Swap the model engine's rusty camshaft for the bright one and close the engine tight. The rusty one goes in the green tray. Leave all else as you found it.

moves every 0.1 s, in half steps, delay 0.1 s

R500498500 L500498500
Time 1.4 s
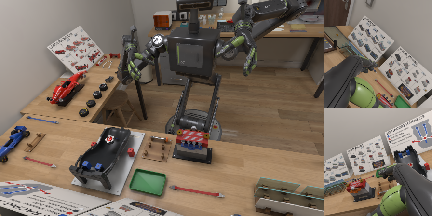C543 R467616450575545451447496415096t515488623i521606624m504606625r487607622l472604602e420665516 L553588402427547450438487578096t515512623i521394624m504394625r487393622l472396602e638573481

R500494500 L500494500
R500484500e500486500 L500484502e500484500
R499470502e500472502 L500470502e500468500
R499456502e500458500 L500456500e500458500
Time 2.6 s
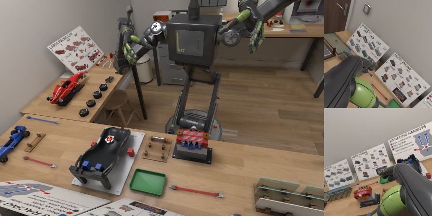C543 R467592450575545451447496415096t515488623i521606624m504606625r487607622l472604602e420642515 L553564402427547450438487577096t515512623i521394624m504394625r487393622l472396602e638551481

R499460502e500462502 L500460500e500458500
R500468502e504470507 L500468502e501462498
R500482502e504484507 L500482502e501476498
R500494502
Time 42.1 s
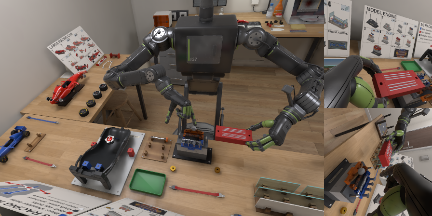C543 R509642380490584446597496476071t515488623i516605624m506543574r490540566l478539560e430628445 L570645360422559521526500597050t514486624i524421625m506421625r490458556l478459551e658634434

R553532490 L516498500
R520530499
R501518504
L497498503
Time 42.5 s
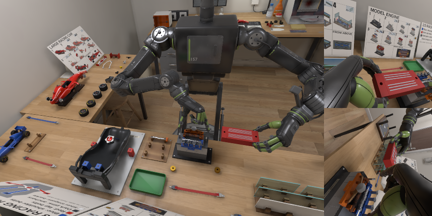C543 R516648378490584446597496476071t515488623i516605624m506543574r490540566l478539560e435632442 L573645359422559521526500596050t514486624i524421625m506421625r490458556l478459551e659634434

R499498502
hold
hold
L499496502
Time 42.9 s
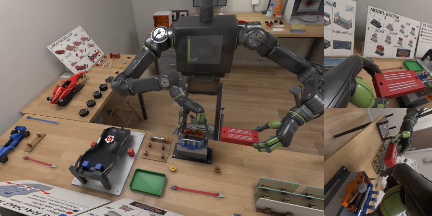C543 R516649378490584446597496476071t515488623i516605624m506543574r490540566l478539560e435632442 L573645359422559521526500596050t514486624i524421625m506421625r490458556l478459551e659634434

R495498503
L497496503
hold
hold
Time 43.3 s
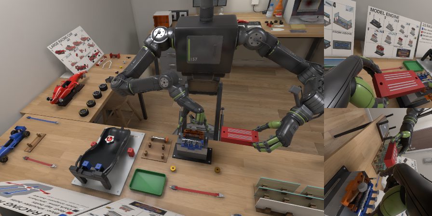C543 R516649378490584446597496476071t515488623i516605624m506543574r490540566l478539560e435632442 L572645359422559521526500596050t514486624i524421625m506421625r490458556l478459551e659634434

hold
R499508502
R499518504
R499528504499500502500
R499534502
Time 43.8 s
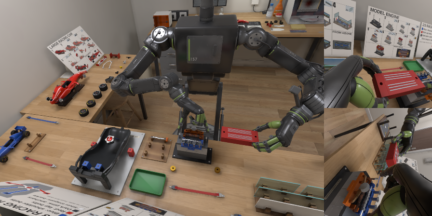C543 R516651379490583446597496476071t515488623i516605624m506543574r490540566l478539560e435634443 L572645359422559521526500596050t514486624i524421625m506421625r490458556l478459551e659634434

R499530502
R499522504
R499514502
R499508502
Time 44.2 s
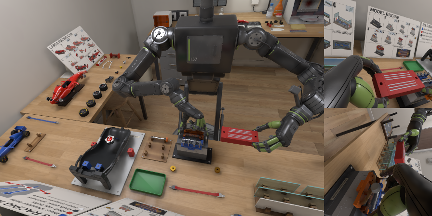C543 R516658379489583446597497476071t515488623i516605624m506543574r490540566l478539560e435637445 L572645359422559521526500596050t514486624i524421625m506421625r490458556l478459551e659634434

R499504502
R499500502
hold
Rt500504501i499496501
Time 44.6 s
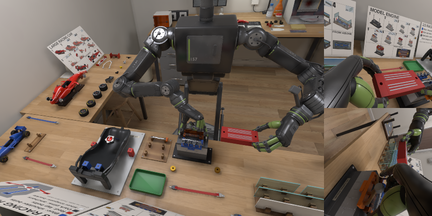C543 R516659379489583446597497476071t515488623i516605624m506543574r490540566l478539560e435637446 L572645359422559521526500596050t514486624i524421625m506421625r490458556l478459551e659634434

hold
Rt500507501i500492501
Rt500507501i500493501
Ri500494500
Rt500502500i500498500
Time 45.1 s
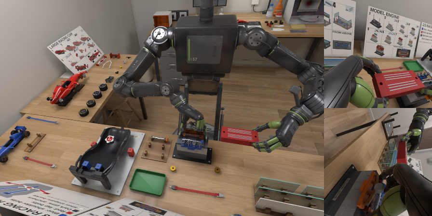C543 R516659379489583446597497476060t515495624i515597625m506543574r490540566l478539560e435637446 L572645359422559521526500596050t514486624i524421625m506421625r490458556l478459551e659634434

Rt500506501i500493501m500500498r500500499l500500499
Rt500511502i500489502m500500497r500500497l501500497
Rt500513502i501487502m501500497
Rt500514501i501487501m501500497r500500497l501501497
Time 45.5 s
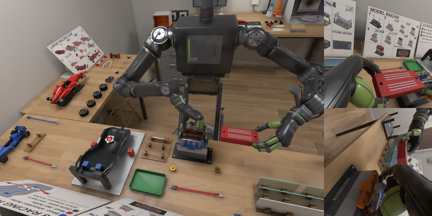C543 R516659379489583446597497476059t515496625i515596625m506543572r490540564l479539558e435637446 L572645359422559521526500596050t514486624i524421625m506421625r490458556l478459551e659634434

Rm500500497r500500497l501501497
Ri500487501m500500497r500500497
Rm500500497r500500497l500500498 Lt504464490r500499499l500499500
Rm500500497r500500497l500500498
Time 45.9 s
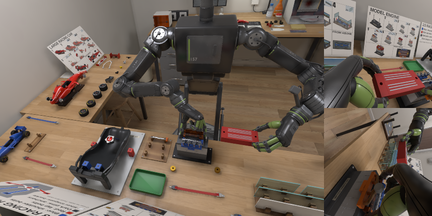C543 R516659379489583446597497476058t515496624i515595625m506544568r490540561l479540555e435637446 L572645359422559521526500596050t514486624i524421625m506421625r490458556l478459551e659634434

hold
Rm500500497r500501498l500501498
R499488502
R499476502
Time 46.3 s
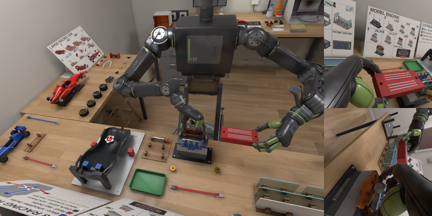C543 R516658379489583446597497476058t515496624i515595625m506544565r490541558l479541552e435637446 L572645359422559521526500596050t514486624i524421625m506421625r490457556l478458551e659634434

R499466502t500514502m500501498r499501499l500501499e497480486
R499462502e497478486
R494460499500502500500e497480486
R488462494m500501500r500501499e495480489
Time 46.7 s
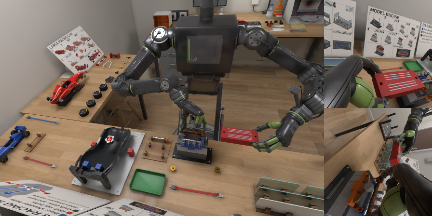C543 R516650378489583445597497475059t515496625i515595625m506545563r490541557l478542551e435632443 L573645359422559521526500597050t514486624i524421625m506421625r490457556l478458551e659634434

R472466484502504500500e491480496
R456470471503508497500e486476501
R439478457505512497500
R424484448505514497500
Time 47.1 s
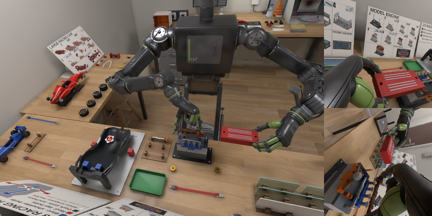C543 R507644372487585448595496470059t515496625i515595625m506545563r490542556l478542551e432628443 L572645359422559521526500597050t514486624i524421625m506421625r490457556l478458551e659634434

R419496445505516497500
R419512445505516497500
R424530448505516497500
R429542451503516497500
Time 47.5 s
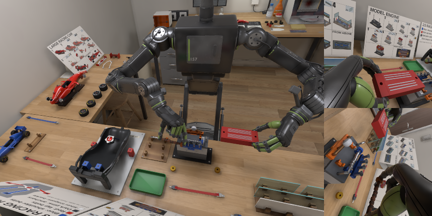C543 R489647360484587454591495459059t515496625i515595625m506545563r490542556l478542551e430626445 L572645359422559521526500597050t514486624i524421625m506421625r490457556l478458551e659634434

R431550452503516497500
R431554452506516499500
R434554454506516499500e507504494
R436554455503514497500
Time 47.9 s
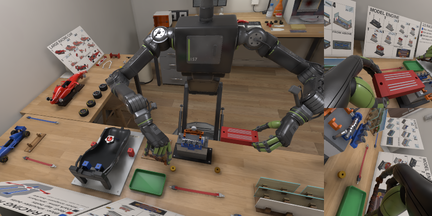C543 R474659349480590461585496448059t515496625i515595625m506545563r490542556l478542551e431628445 L572645359422559521526500597050t514486624i524421625m506421625r490457556l478458551e659634434

R446554463501512498500
R459554473502510500500
R476544485
R491532496500502500500
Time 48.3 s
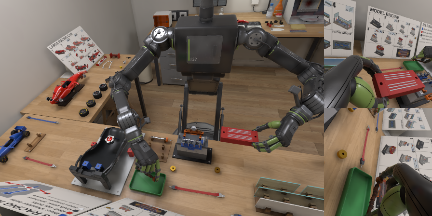C543 R465671342478591464581496442059t515496625i515595625m506545563r490542556l478542551e434631443 L572645359422559521526500597050t514486624i524421625m506421625r490457556l478458551e659634434

R499516502
hold
hold
hold
R500508500
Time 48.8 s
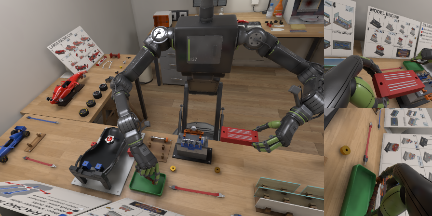C543 R465673342478591464581496441059t515496625i515595625m506545563r490542556l478542551e434632444 L572645359422559521526500596050t514486624i524421625m506421625r490457556l478458551e659634434

R500518500 Li499520496m499518496
R500530500
R498538500
R499536502
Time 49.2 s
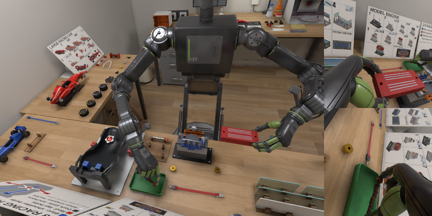C543 R465679342478591464581496442059t515496625i515595625m506545563r490542556l478542551e436635444 L572645359422559521526500596050t514486624i524421625m506421625r490457556l478458551e659634434

R500524502
R500514502
R500508502t500510501i500490501r500501500
Rt500503501i500497501
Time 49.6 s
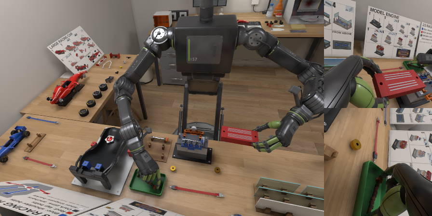C543 R464684342478591464581496442059t515496625i515595625m506545563r490542556l478542551e437636444 L572645359422559521526500596050t514486624i524421625m506421625r490457556l478458551e659634434

Rt500499500i500501500r500499500
Rt500497500i500503500r500499500
R499500502t500496499i500505500
Rt501495499i501506499m500499505r500500503l500500503
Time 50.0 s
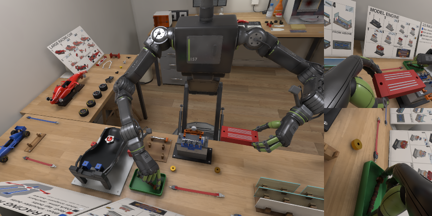C543 R465684342478591464581496442064t515493624i514598625m506545563r490542556l478542551e437636444 L572645359422559521526500596050t514486624i524421625m506421625r490457556l478458551e659634434

Rm500498507r500499504l500499503
Rt501496499i501500500m500498507r500499507l501498506
Rm500500506l500499503
Rt500501500i500503499m500500504r500500504l500500503
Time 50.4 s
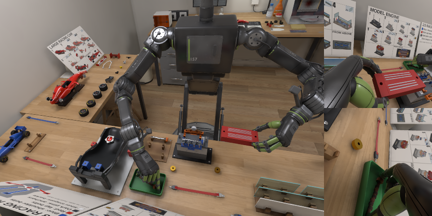C543 R465684342478591464581496442068t515488623i515599626m506543570r490540562l479540556e437636444 L572645359422559521526500596050t514486624i524421625m506421625r490457556l478458551e659634434

Rm500500503r500500502l500500502
Rr500500502
hold
Rl500500501
hold
R500494502
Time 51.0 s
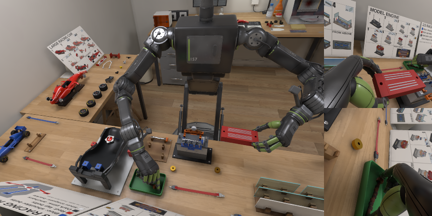C543 R464684342478591464581496441067t515490623i516600626m506543574r490540566l478540559e437636444 L572645359422559521526500596050t514486624i524421625m506421625r490457556l478458551e659634434

R500484502l501499501
R499468504t500498500i500506498
R501448512498498500500
R504438528498494500500
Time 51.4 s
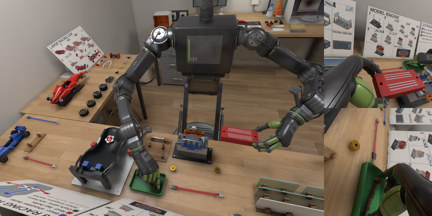C543 R465680342478591464581496442069t515489623i515602625m506543574r490540566l479539560e435634445 L572645359422559521526500596050t514486624i524421625m506421625r490457556l478458551e659634434

R509452557496488501500
R515472585494484501500
R519486598495482503500
R519488598493482504500e455486572
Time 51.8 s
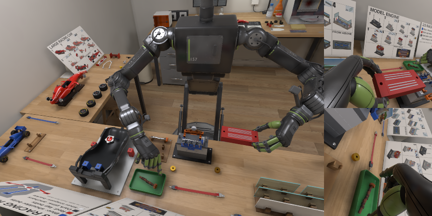C543 R468671356480589458586495450071t515488623i515604624m506543574r490540566l479539560e426633457 L572645359422559521526500596050t514486624i524421625m506421625r490457556l478458551e659634434

R519488598492482502500
R519488600495480503500
R521488600495480503500
R520490596494482501500
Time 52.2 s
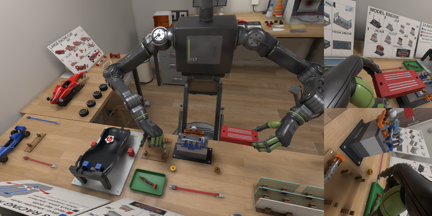C543 R472668377484586451593496463071t515488623i515604624m506543574r490540566l479539560e417628473 L572645359422559521526500596050t514486624i524421625m506421625r490457556l478458551e659634434

R519496590494482501500
R517504580495484503500
R510516551497490503500
R505524521
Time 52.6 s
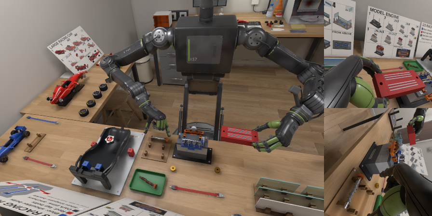C543 R476668395488583445597497474071t515488623i515604624m506543574r490540566l479539560e414622485 L572645359422559521526500596050t514486624i524421625m506421625r490457556l478458551e659634434

R501516506
hold
hold
R500498502
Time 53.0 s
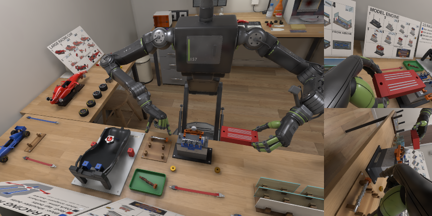C543 R477671396489583445597497475071t515488623i515604624m506543574r490540566l479539560e414623485 L572645359422559521526500596050t514486624i524421625m506421625r490457556l478458551e659634434

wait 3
R502500500
hold
R500498502
hold
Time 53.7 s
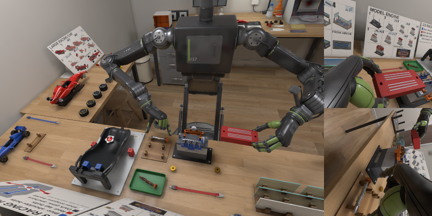C543 R477671395489583445597497475071t515488623i515604624m506543574r490540566l479539560e414624485 L572645359422559521526500596050t514486624i524421625m506421625r490457556l478458551e659634434

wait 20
Lt505464490i498520496m500518495
hold
hold
hold
hold
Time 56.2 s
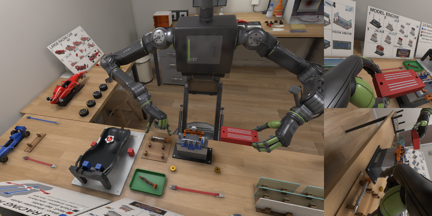C543 R477671395489583445597497475071t515488623i515604624m506543574r490540566l479539560e414623485 L572645359422559521526500596050t516486624i524421625m506421625r490457556l478458551e659634434

hold
R500506500e499496496
R500516500500498498500
R498524499
R498530500502498500500
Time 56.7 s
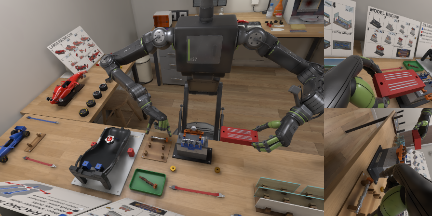C543 R477675395490583445597496476071t515488623i515604624m506543574r490540566l479539560e414624484 L572645359422559521526500597050t516486624i524421625m506421625r490457556l478458551e659634434

R500526502
R500520502500500500500
R500514502
R500508502
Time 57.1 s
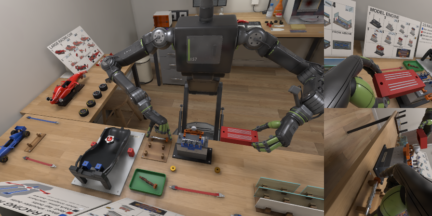C543 R477680395490583446597496476071t515488623i515604624m506543574r490540566l479539560e415626484 L572645359422559521526500597050t516486624i524421625m506421625r490457556l478458551e659634434

R500504502 Lt502464490
hold
hold
Rt500510501i500495501
